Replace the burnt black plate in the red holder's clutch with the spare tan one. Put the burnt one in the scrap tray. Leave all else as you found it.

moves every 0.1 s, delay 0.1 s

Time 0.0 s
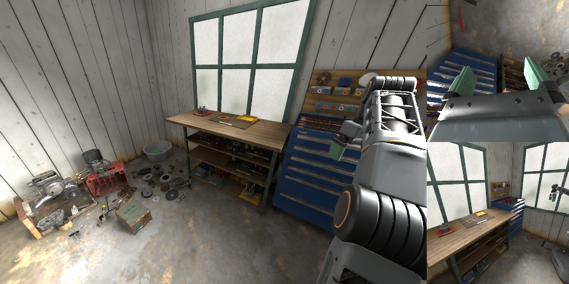C528 R607564341499600499400499505094e562554282

hold
R500499500
R500496500e500496500
R500491500e500490500
R500486500e500485500
R500482500e500481500
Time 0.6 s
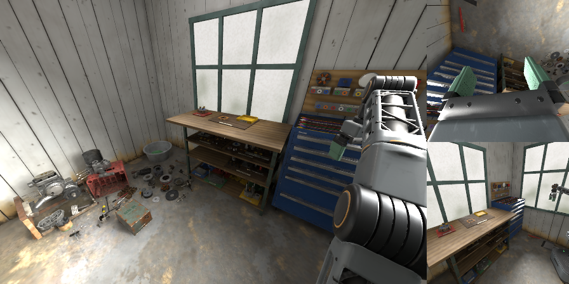C528 R607563341499600499400499505094e562554282

R500479500e500479500
R500475500e501479502
R500473500e503481504
R500476500e502481502
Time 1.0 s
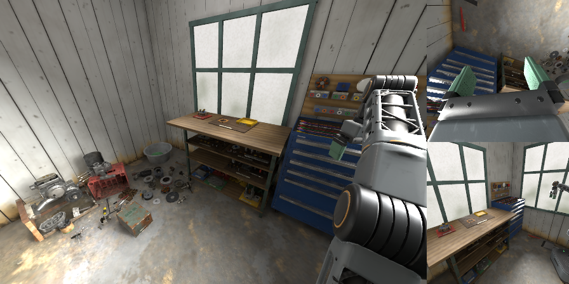C528 R607563341499600500400499505094e562554282

R500479500e500480501
R500479500e500479500
R500478500e500479500
R500480500e500478500
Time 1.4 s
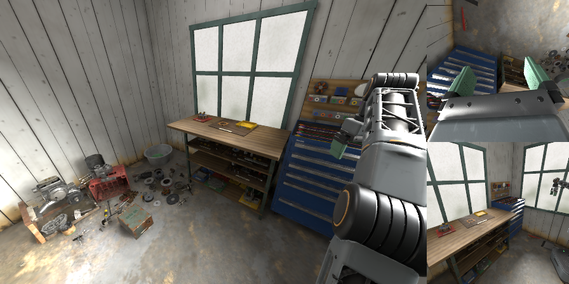C528 R607562341499600499400499505094e563554283

R500481500e499478499
R500479500e500479500
R500479500e500479500
R500480501e500479500
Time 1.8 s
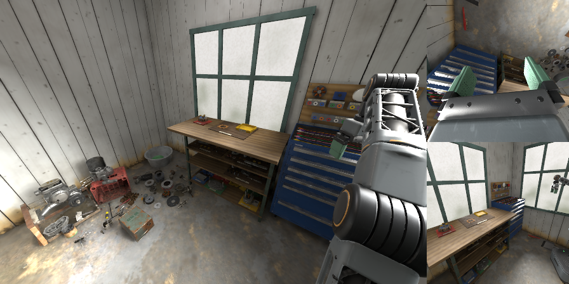C528 R607562341499600499400499505094e563554283

R500479500e500479500
R500478500e500479500
R500478500e500479501
R500479500e500479500
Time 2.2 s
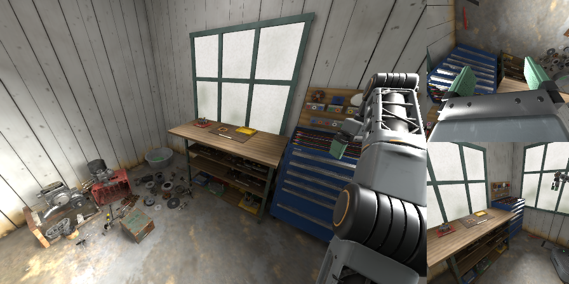C528 R607562341499600499400499505094e563554283

R500480500e500479499
R500479500e500479500
R500478500e500479500
R500479500e500479500
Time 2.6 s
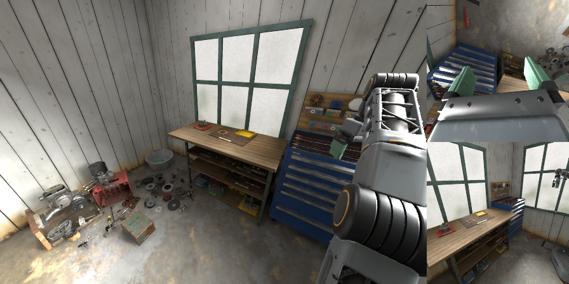C528 R607562341499600499400499505094e563554283

R500480500e500479500
R500480500e500479499
R500480500e500479500
R500480500e500479500
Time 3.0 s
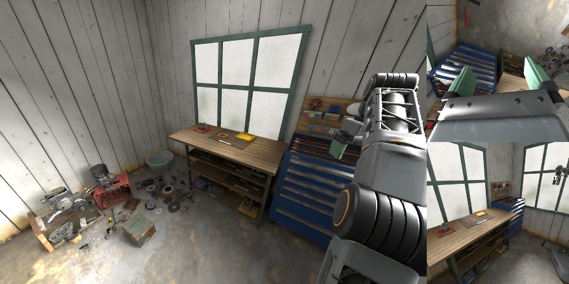C528 R607562341499600499400499505094e563553283

R500480500e500479500
R500480500e500479500
R500480500e499479499
R500483500e498477497
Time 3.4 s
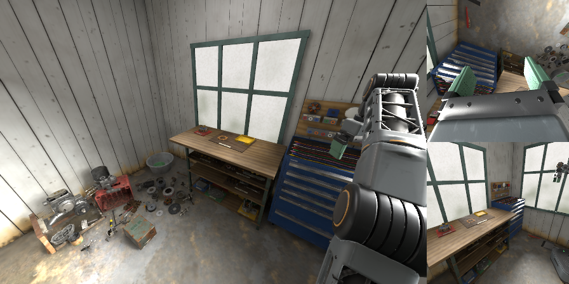C528 R607562341499600499400499505094e563554283

R500487500e497479496
R500492500e498487498
hold
hold
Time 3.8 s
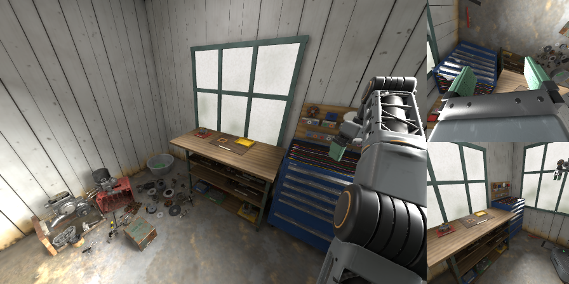C528 R607564341499600499400499505094e562554282

hold
hold
hold
hold
B503500503
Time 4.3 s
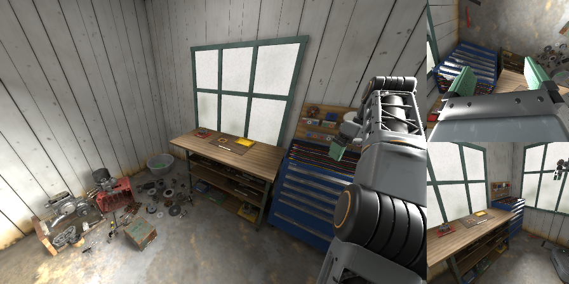C528 R607564341499600499400499505094e562554282

B509500509
B516500517
B523501525
R499500501 B530501531
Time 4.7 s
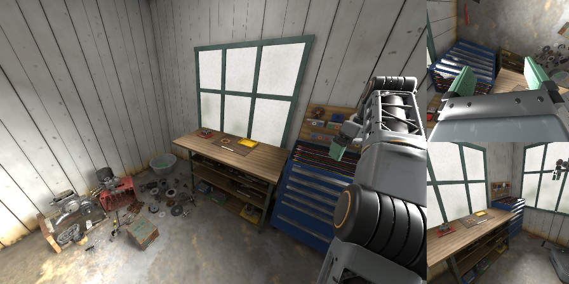C528 R607564341499600500400499505094e562554281

B536501536
B542502541
B547502548
R499500501 B553503553
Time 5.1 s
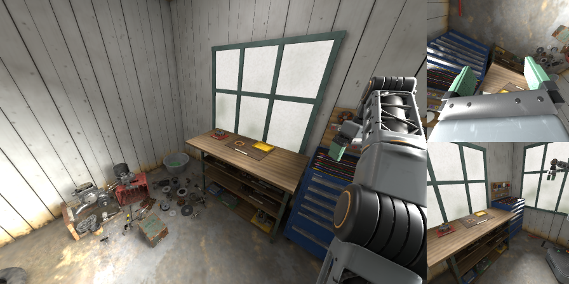C528 R606564341499600500400499505094e562554282

B558503557
B562504562
B566504565
B569504568
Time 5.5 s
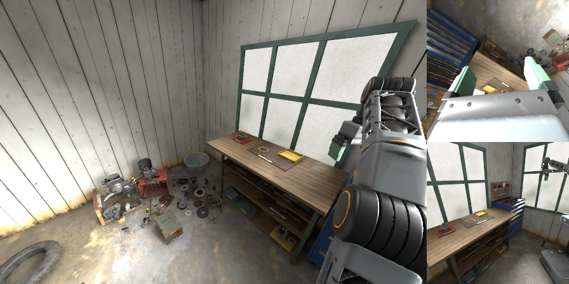C528 R606564341499600500400499505094e562554278

B571505570
B573505574
R499499500 B575506575
B575505574
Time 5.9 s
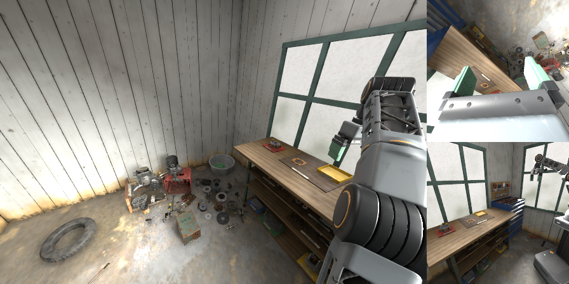C528 R606564341499600500400499505094e562554277

R499500500 B575506574
B575506574
B574506574
B573505570
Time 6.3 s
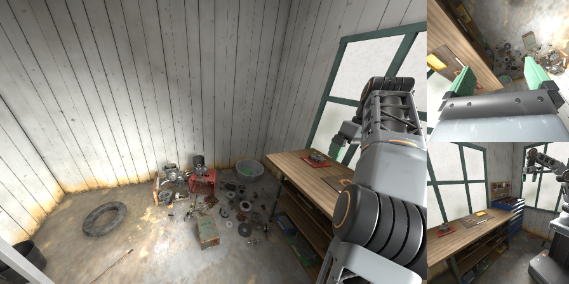C528 R606564341499600499400499505094e562554277

B570505568
B567505566
B563505564
B559504557
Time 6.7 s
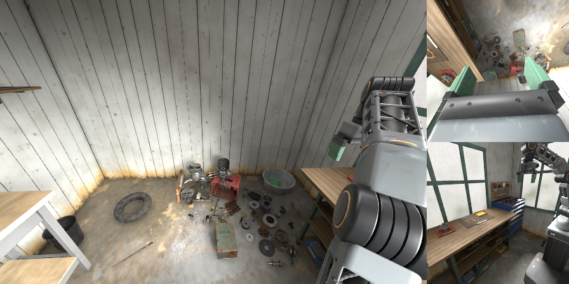C528 R606564341499600499400499505094e562554278

B555503552
B550503547
B544503543
R500499498 B538502537
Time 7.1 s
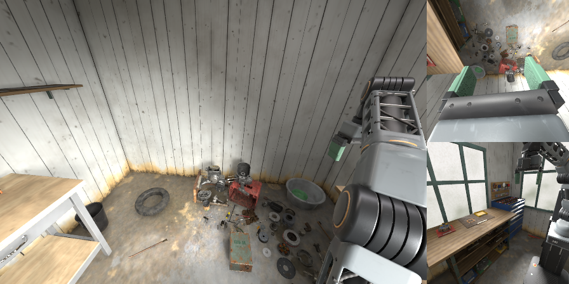C528 R606564341499600499400499505094e562554279

B532502528
B526501522
B520501515
R501500499 B513501508
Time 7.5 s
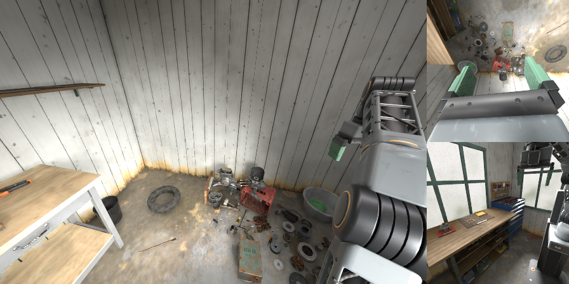C528 R606564341500600499400500505094e562554281

B506501504
hold
hold
hold
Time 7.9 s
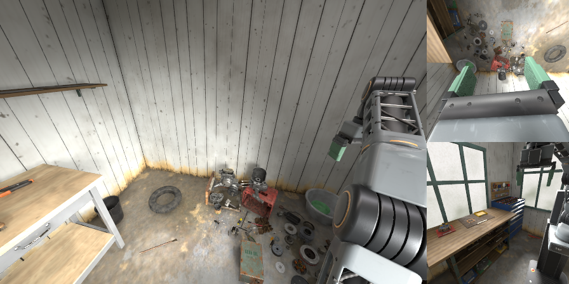C528 R607564341499600499400500505094e562554282

hold
hold
hold
hold
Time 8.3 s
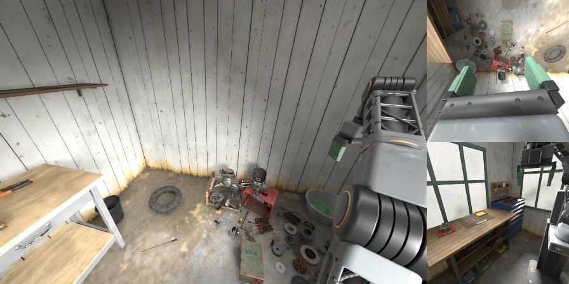C528 R607564341499600499400499505094e562554282

hold
hold
B500500499
B502500494
B505500487
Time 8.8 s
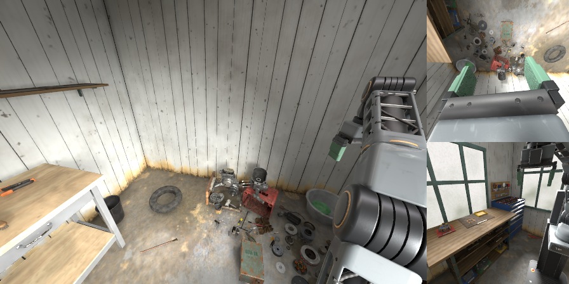C528 R607564341499600499400499505094e562554282

B508500477
B510500467
R501500499 B512499458
B515499451
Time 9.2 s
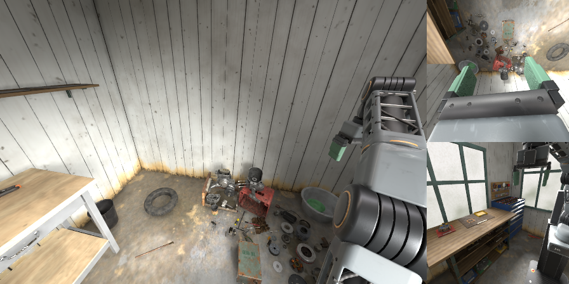C528 R607564341500600499400500505094e563554282

R501500500 B518499445
B520499438
B522498430
B524498424
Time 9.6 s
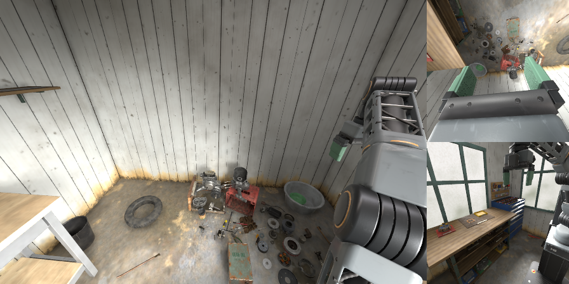C528 R607564341500600499400500505094e562554282

R501500500 B526498420
B527497416
B528497411
B529496409
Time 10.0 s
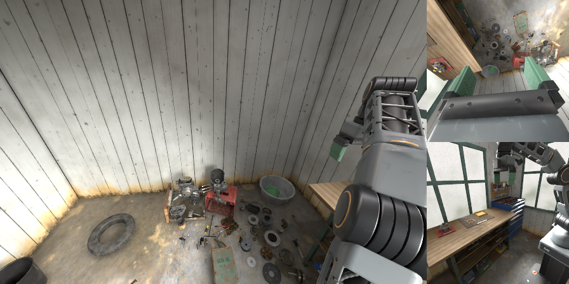C528 R607564341499600499400500505094e562554282

B530496409
B531496410
B531496411
B531496411
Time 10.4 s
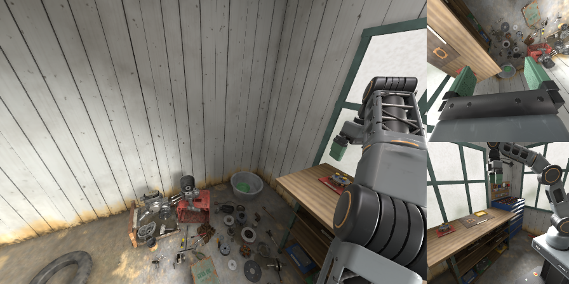C528 R607564341499600499400499505094e562554282

B530496413
B529496417
B528497420
B528497425
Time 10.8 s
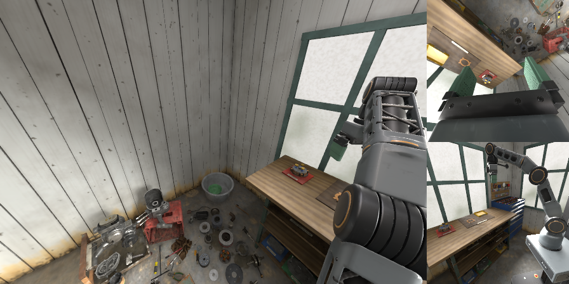C528 R607564341499600499400499505094e562554282

B526497428
B525497431
B522497437
B521498443
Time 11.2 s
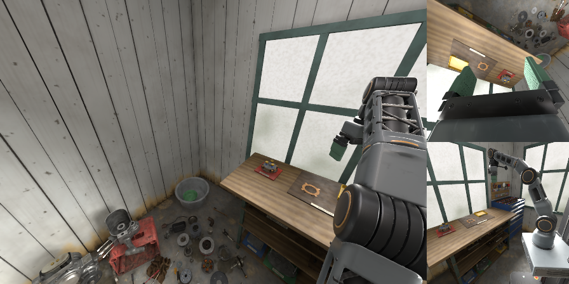C528 R607564341499600499400499505094e563554283

B518498449
R499500500 B516498454
B513498460
B511498467
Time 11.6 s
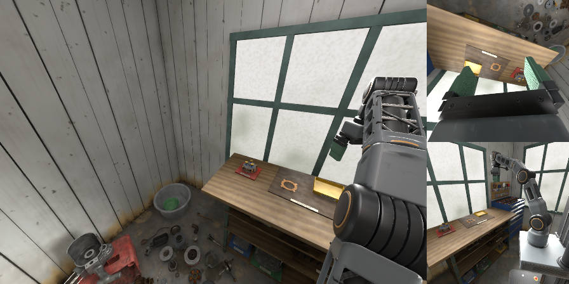C528 R607564341499600499400499505094e562554282

B509498475
B506498483
R499500501 B503498491
hold
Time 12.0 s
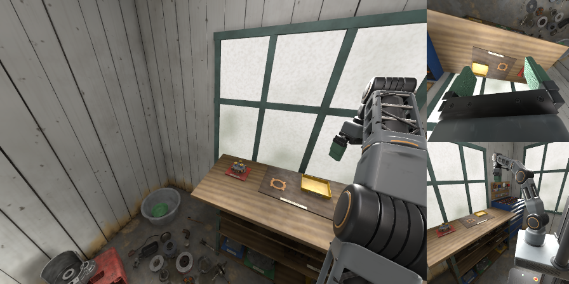C528 R607564341499600499400499505094e562554282

B500498496
B501498494
B502498492
B502498491
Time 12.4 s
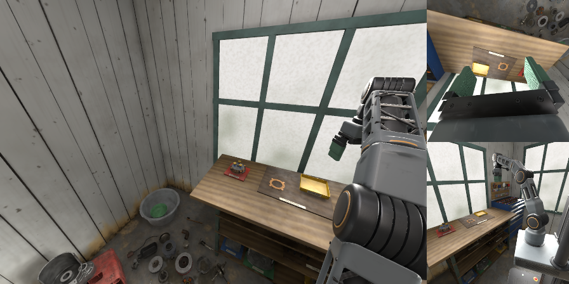C528 R607564341499600500400499505094e562554282

B502498492
B503498490
B504498489
B504498488
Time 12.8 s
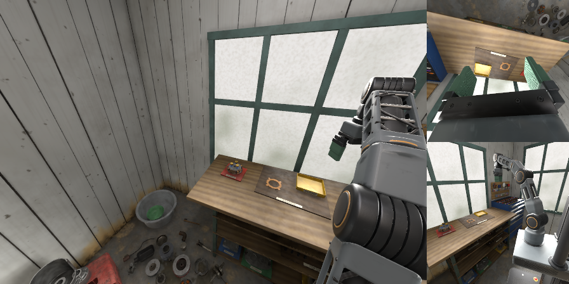C528 R607564341499600500400499505094e562554282

B504498488
B505498486
B505498485
B505498485
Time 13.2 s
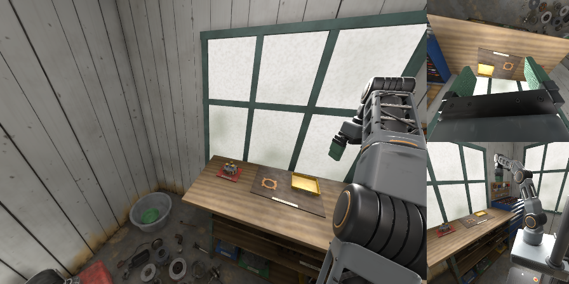C528 R607564341499600500400499505094e562554282

B505498484
R500499499 B506498482
B506498482
B505498483
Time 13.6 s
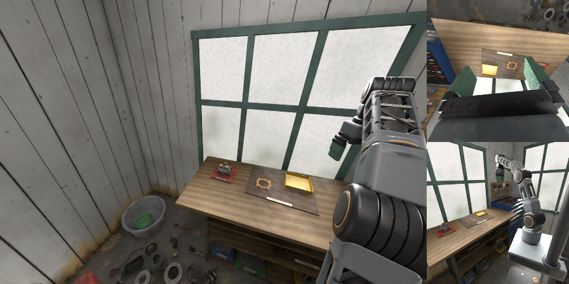C528 R607564341499600500400499505094e562554282

B505498483
B505498482
B506498482
B505498483
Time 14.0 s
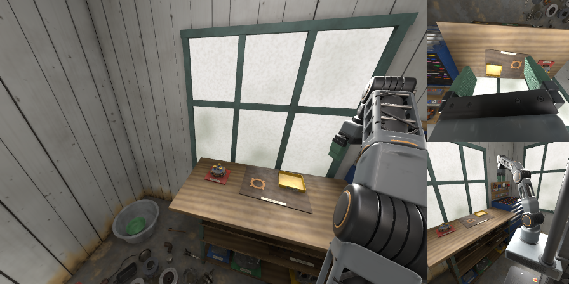C528 R607564341499600500400499505094e562554282

B505498484
B505498485
B505498486
B504498488
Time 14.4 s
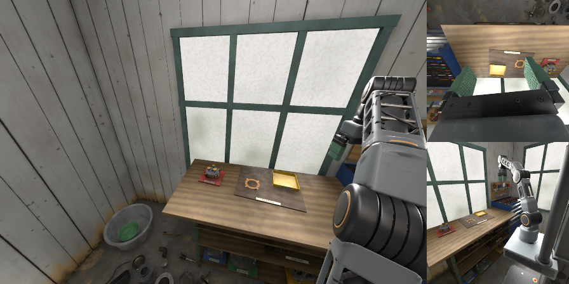C528 R607564341499600500400499505094e562554282

B503498489
B503498489
B502498490
B502498492
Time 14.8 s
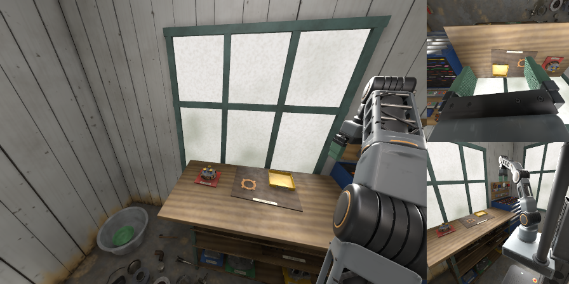C528 R607564341499600500400499505094e562554282

B501498494
B501498495
hold
hold
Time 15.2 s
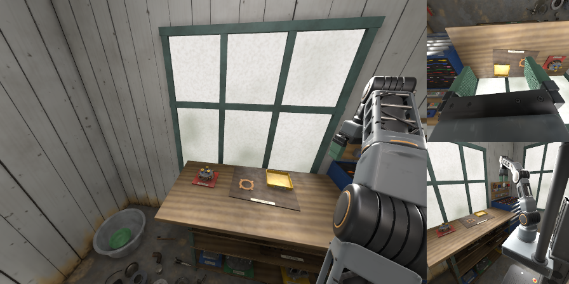C528 R607564341499600499400499505094e562554282

B500498498
hold
B501498496
B501498496
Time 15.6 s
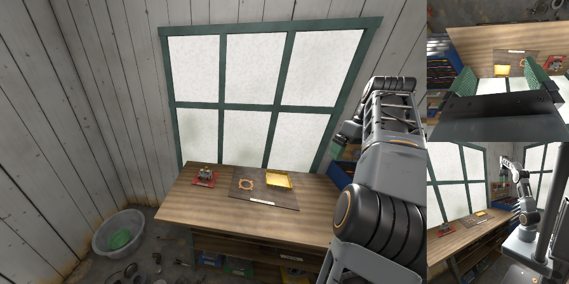C528 R607564341499600499400499505094e562554282

B501498495
B502498495
B502498494
B502498494
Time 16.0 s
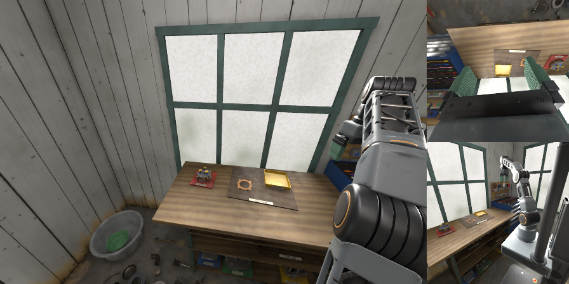C528 R607564341499600500400499505094e562554282

B502498494
B503498492
B503498492
B503498492
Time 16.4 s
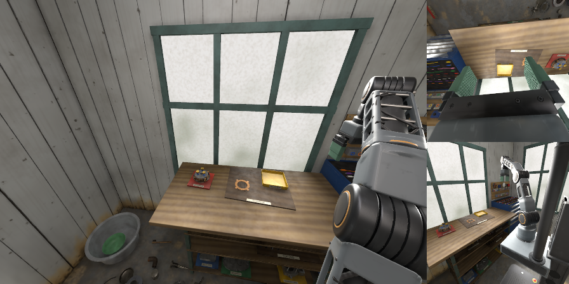C528 R607564341499600500400499505094e562554282

B503498492
B503498491
B503498491
B502498491
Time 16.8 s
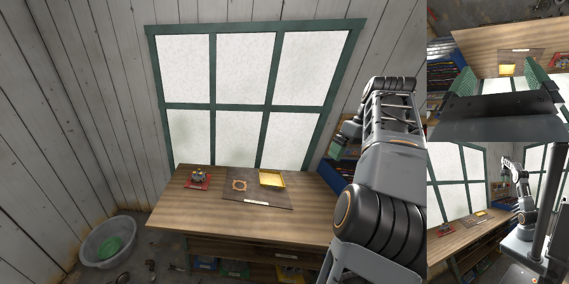C528 R607564341499600499400499505094e562554282

B502498491
B503498491
B503498491
B503498493
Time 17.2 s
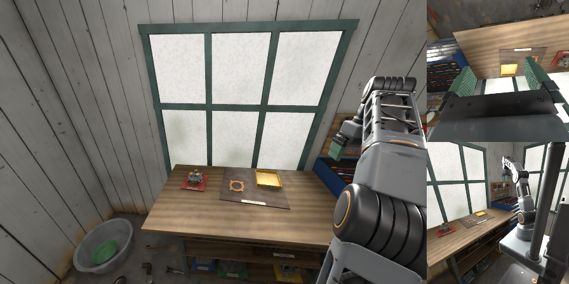C528 R607564341499600500400499505094e562554282

B502498493
B502498493
B502498494
B502498494
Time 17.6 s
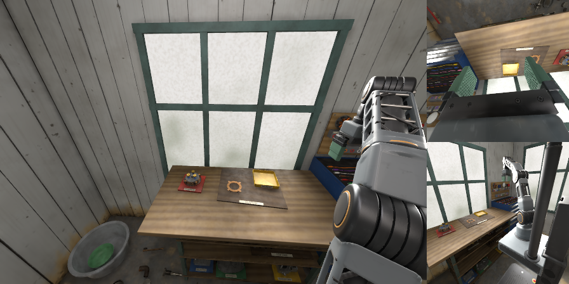C528 R607564341499600499400499505094e562554282

B501498495
B501498496
hold
B501498498
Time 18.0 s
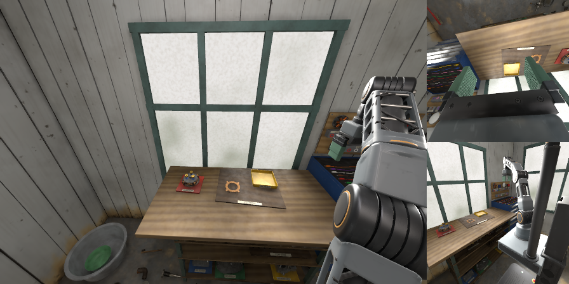C528 R607564341499600499400499505094e562554282

hold
hold
B500500500
B505500500
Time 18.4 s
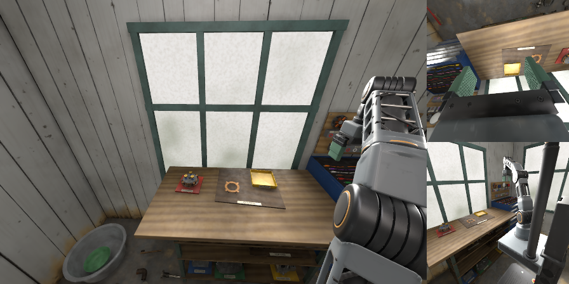C528 R607564341499600499400499505094e562554282

B518500500
B534500501
B544501508
B543501510
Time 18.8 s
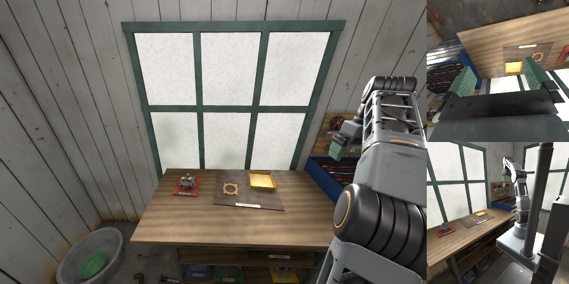C527 R607563341499600500400499505094e562554283

B532501508
B516501506
hold
B501501502
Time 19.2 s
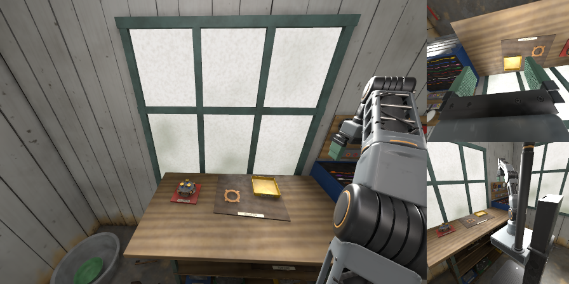C528 R607564341499600499400499505094e562554281

B502501498
B504501497
B504501498
B505501499
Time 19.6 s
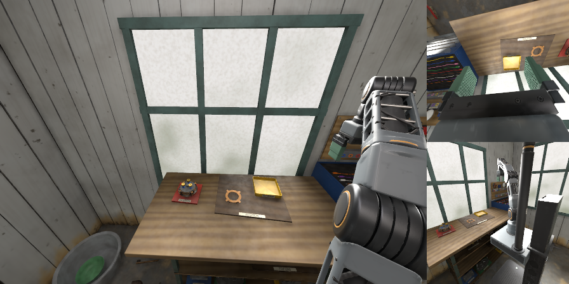C528 R607564341499600499400499505094e562554282

B506501499
B508501499
B509501500
B509501500
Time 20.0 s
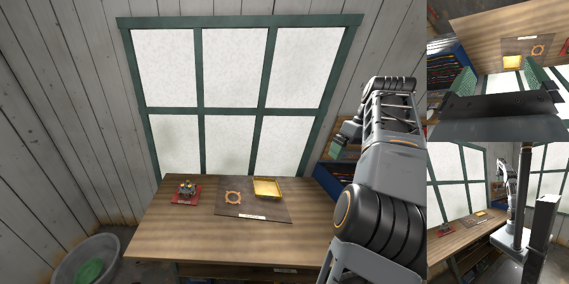C528 R607564341499600500400499505094e562554282

B509501500
B510501500
B511501500
B511501499
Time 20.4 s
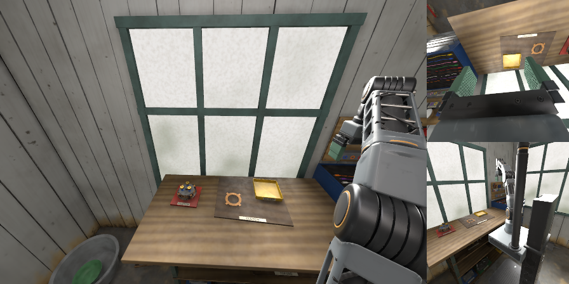C528 R607564341499600500400499505094e562554283

B511501499
B511501499
B511501499
B511501499
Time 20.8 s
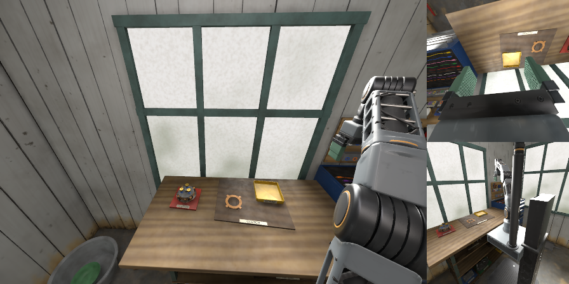C528 R607564341499600499400499505094e562554282

B511501499
B510501499
B510501499
B509501499
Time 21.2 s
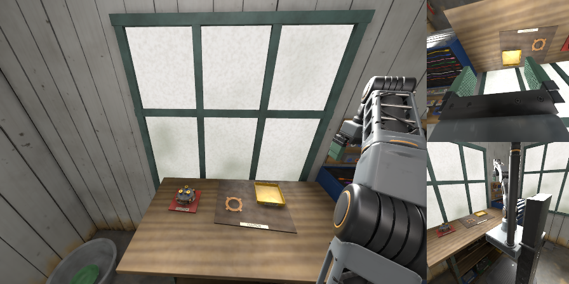C528 R607564341499600499400499505094e562554282

B509501499
B508501500
B508501500
B507501500
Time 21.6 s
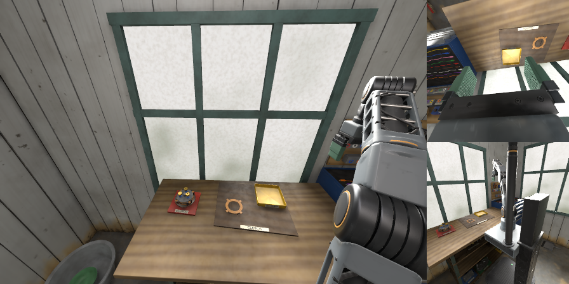C528 R607564341499600499400499505094e562554282

B506501500
B505501500
B504501500
hold
